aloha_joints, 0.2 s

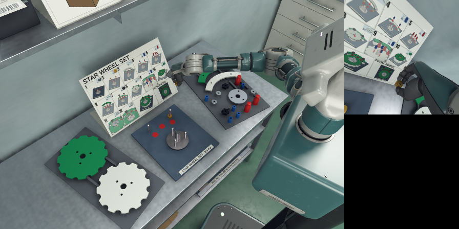R joints 39 55 -53 93 28 -68 70, 585 -335 892, 1 0 -100, 86 -51 1, 14, tips 15 32 124, 23 62 125, 6 60 125, -10 43 55, -22 42 51. Torso joints 781. Base. Camera 147 420 1812, 31 -51 -80, -85 -53 1
[0.688, 0.964, -0.927, 1.629, 0.488, -1.189, 1.219, 0.14, 0.015, 0.032, 0.124, 0.023, 0.062, 0.125, 0.006, 0.060, 0.125, -0.010, 0.043, 0.055, -0.022, 0.042, 0.051, 0.781, 0.000, 0.000, 0.000]

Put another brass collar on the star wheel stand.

[0.701, 0.875, -0.940, 1.681, 0.426, -1.304, 1.275, 0.00, 0.015, 0.040, 0.123, 0.023, 0.058, 0.124, 0.006, 0.057, 0.124, -0.010, 0.043, 0.056, -0.022, 0.041, 0.051, 0.781, 0.000, 0.000, 0.000]
